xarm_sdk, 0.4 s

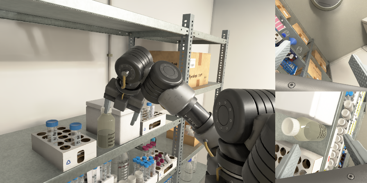R 479 -387 135, 13 -59 -80, -91 25 -34, 80. L 316 -19 44, 0 0 -100, 0 100 0, 110. Camera 494 218 326, -11 -98 -18, -99 10 4
right.set_servo_cartesian([478.9, -386.9, 135.3, -157.1, -29.8, -117.5])
right.set_gripper_position(618)
left.set_servo_cartesian([316.3, -18.7, 44.4, 180.0, 0.0, -180.0])
left.set_gripper_position(850)

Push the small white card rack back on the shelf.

right.set_servo_cartesian([514.0, -349.6, 138.0, -166.9, -42.2, -81.1])
left.set_servo_cartesian([316.2, -18.2, 43.7, 180.0, 0.0, -180.0])
